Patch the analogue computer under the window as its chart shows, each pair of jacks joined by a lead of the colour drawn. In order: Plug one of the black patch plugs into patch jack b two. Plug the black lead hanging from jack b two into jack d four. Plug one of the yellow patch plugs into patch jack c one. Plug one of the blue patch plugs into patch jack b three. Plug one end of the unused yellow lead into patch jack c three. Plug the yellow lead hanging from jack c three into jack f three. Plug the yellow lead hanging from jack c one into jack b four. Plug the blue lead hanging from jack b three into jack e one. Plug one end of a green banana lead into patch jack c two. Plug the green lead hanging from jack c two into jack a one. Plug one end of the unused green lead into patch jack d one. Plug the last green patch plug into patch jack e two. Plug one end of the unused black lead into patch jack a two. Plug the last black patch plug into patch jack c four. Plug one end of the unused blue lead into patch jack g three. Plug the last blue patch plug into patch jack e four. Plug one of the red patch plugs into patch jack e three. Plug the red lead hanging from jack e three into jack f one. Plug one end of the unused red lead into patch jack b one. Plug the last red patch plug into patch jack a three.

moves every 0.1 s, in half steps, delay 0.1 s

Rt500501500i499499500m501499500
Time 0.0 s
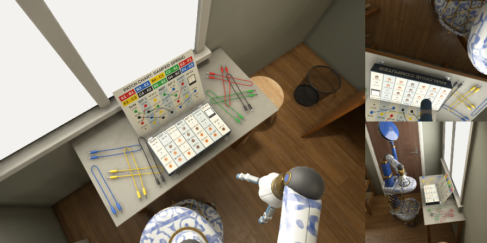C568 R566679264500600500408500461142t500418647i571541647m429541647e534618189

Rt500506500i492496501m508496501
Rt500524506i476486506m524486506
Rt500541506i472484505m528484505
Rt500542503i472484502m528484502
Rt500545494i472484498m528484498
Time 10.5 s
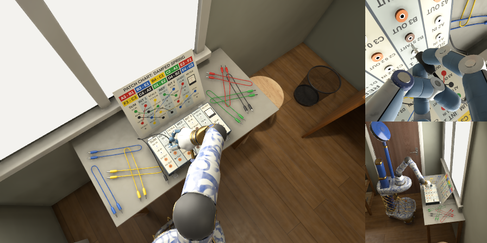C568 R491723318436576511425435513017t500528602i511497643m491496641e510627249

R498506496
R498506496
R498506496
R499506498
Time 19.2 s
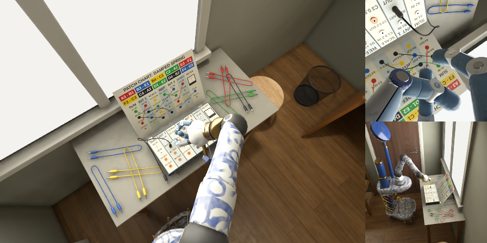C568 R500690314436576511425435513026t500528602i515509646m485509647e514618234

R498374501
R498374501
R498378501
R498384501
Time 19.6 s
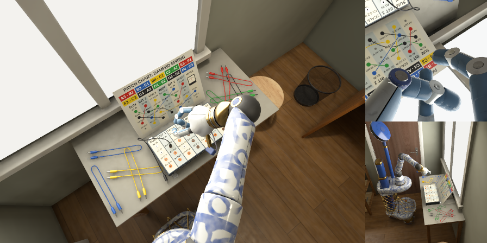C568 R500662314437576511425436513026t500528602i515509646m485509647e514616230

R498404501
R498426501
R499460503
hold
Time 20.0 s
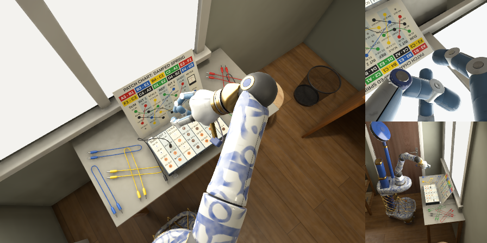C568 R500641314437577511425436513026t500528602i515509646m485509647e516618233

hold
R498502501
R498500501500500500500
R500500500
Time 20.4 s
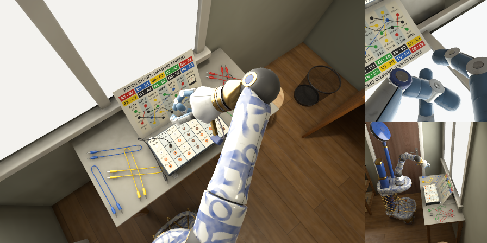C568 R499639314436576511425435513026t500528602i515509646m485509647e516618234

R500504500e493504503
R500510500e493510503
R498520501e498520501
R500530500e501532502
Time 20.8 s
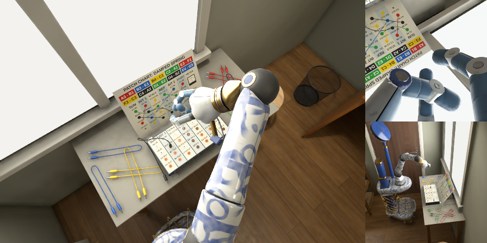C568 R499640314436576511425435513026t500528602i515509646m485509647e515619234

R500538500e500540500
R500546500e499540498
R500550500e498538496
R500544500e499538498
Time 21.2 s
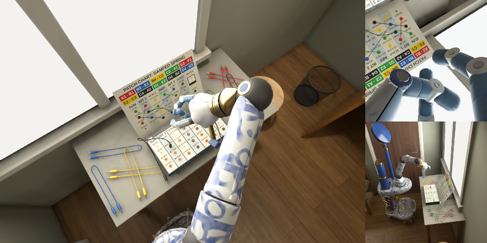C568 R499651314436576511425435513026t500528602i515509646m485509647e515629234

R500540500e500540500
R500540500e500540500
R500542500e500540500
R500538500e500540500
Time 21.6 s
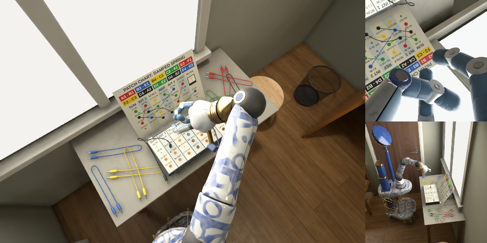C568 R499660314436576511425435513026t500528602i515509646m485509647e515638234

R500538500e500540500
R500538500e500540500
R499540498e500540500
R500540500e500540500
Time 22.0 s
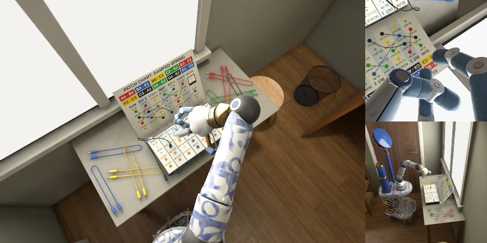C568 R499668314436576511425435513026t500528602i515509646m485509647e515645234

R500538500e501540502
R500538500e501540502
R500538500e500540500
R500538500e500540500
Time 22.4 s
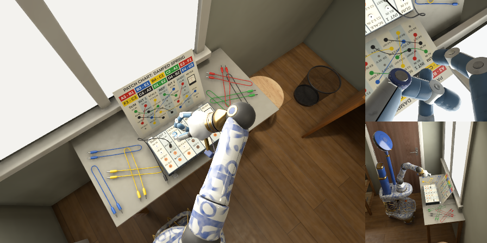C568 R499677314436576511425435513026t500528602i515509646m485509647e515654234

R500538500e500540500
R500540500e500540500
R500540500e500540500
R500538500e500542500
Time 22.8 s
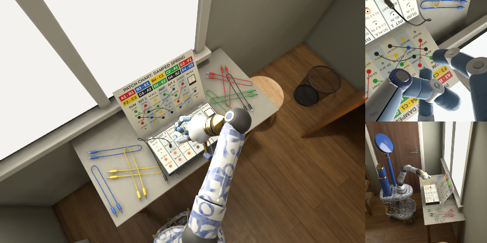C568 R499685314436576511425435513026t500528602i515509646m485509647e515662234

R500532500e502542504
R500524500e502538505
R500514500e502524504
hold
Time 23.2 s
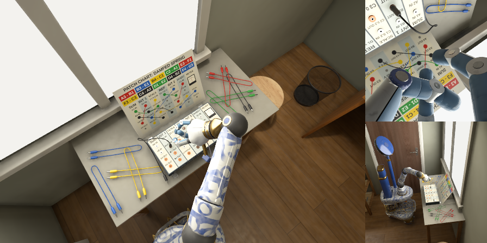C568 R499693314436576511425435513026t500528602i515509646m485509647e515672235

hold
R498496490496512495500
R492494477491528489500
R479522454489544485500
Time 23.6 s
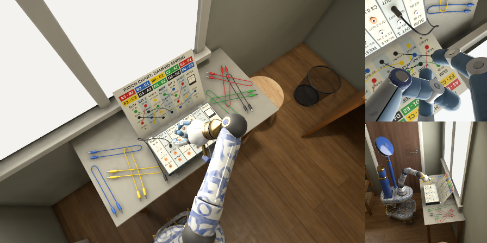C568 R499693314437577512425436517026t500528602i515509646m485509647e515671233

R473560435488558483500
R472582418490564483500
R471592416491566484500
R469596415494568487500
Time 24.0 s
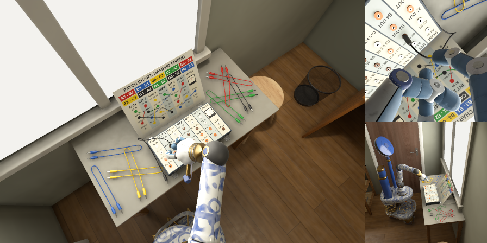C568 R495704301454585528433447551026t500528602i515509646m485509647e514664204

R469594417500566491500
R472590423504558494500
R477584438503546497500
R486568460501526497500
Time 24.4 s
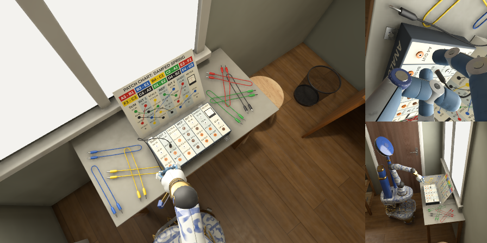C568 R489725284477587544461450577026t500528602i515509646m485509647e521666177

R494548481
R498526495
R500510500498500501500
hold
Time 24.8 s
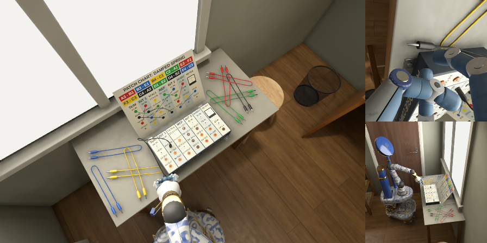C568 R487736278483586547470450581026t500528602i515509646m485509647e520667172

hold
R497518499
R496536500
R496542500
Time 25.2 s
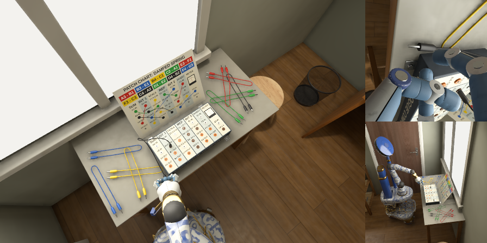C568 R486737278483587547470450581026t500528602i515509646m485509647e520667172

R496540500
R487526495
R475508489
R467502486i502499501
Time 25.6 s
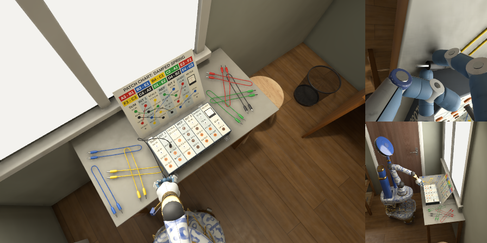C568 R484745277483586547470450581026t500528602i514509646m484510647e519667174

R466502487i503499501m502497499
R465502485i505498502m503496499e488500497
R465502485i506498502m504495498
R467504486i507497502m505495498
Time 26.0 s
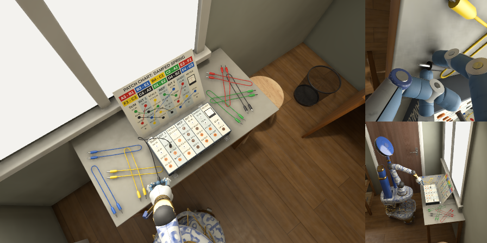C568 R478745275483586547470450581026t500528602i514509646m484509647e517667173

R471500489i508497502m504497499
R481486493
R493470499i499501499m497503501
R500460500
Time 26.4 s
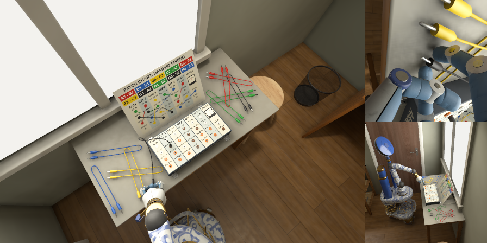C568 R472743272483587547470450581025t500528602i520506648m489505645e517667172

R500462500i495502499
R500478500
hold
hold
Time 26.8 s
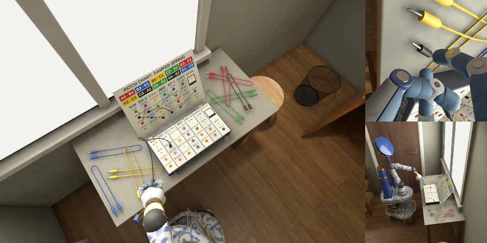C568 R472737272483587547470450581026t500528602i515509647m485508646e517667171

hold
hold
hold
hold
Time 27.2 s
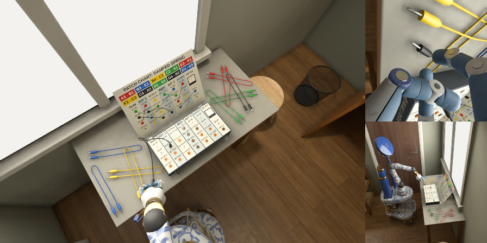C568 R472737272483587547470450581026t500528602i515509647m485509647e517667171

hold
R500476500
R500448500
R500418500
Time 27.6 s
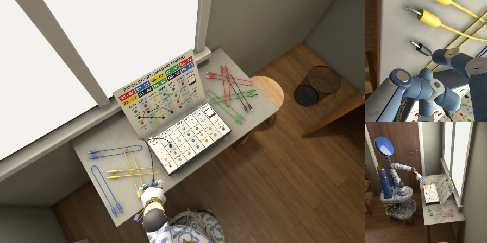C568 R472733272483587547470450581026t500528602i515509647m485509647e517668170

R501390502
R500372500
R498370501
R498388501
